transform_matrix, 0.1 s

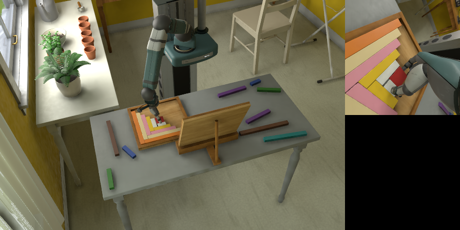R 387 -310 803, 39 23 -89, -92 10 -38, 38, tips 15 10 124, 15 83 125, 6 44 74. Base. Camera 1689 -665 2216, -66 22 -72, 37 93 -5
matrix: -0.006 -0.920 0.391 0.387 -0.968 0.103 0.228 -0.310 -0.250 -0.377 -0.892 0.803; gripper: 0.038; thumb: 0.015 0.010 0.124; index: 0.015 0.083 0.125; middle: 0.006 0.044 0.074
base: 0.000 0.000 0.000

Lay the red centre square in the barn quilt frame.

matrix: -0.005 -0.919 0.393 0.385 -0.968 0.103 0.227 -0.310 -0.249 -0.380 -0.891 0.813
